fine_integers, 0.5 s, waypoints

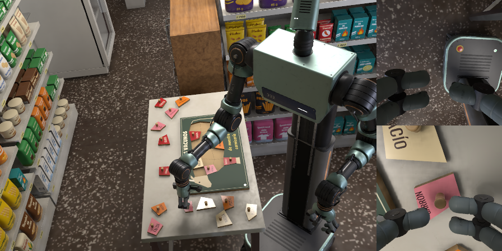R 484 -272 870, 0 0 -100, 86 51 0, 17, tips 0 -18 129, 12 17 130, -12 17 131. L 248 258 899, 0 0 -100, 0 -100 0, 18, tips 0 18 129, 12 -17 131, -12 -17 131. Base. Camera 1115 555 2375, -47 -54 -70, -67 74 -12
48446,-27211,86978,15616,27232,26,1750,0,-1770,12922,1151,1702,13038,-1152,1678,13056,24845,25800,89935,-31381,28,-4,1783,0,1812,12948,1151,-1681,13053,-1152,-1680,13054,0,0,0

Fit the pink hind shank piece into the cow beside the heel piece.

48434,-27422,83525,15616,27229,23,1303,0,-1465,12871,1151,1502,12988,-1151,1428,13006,24870,25800,89930,-31375,28,-7,1738,0,1795,12945,1151,-1709,13067,-1151,-1708,13068,-1,2,0
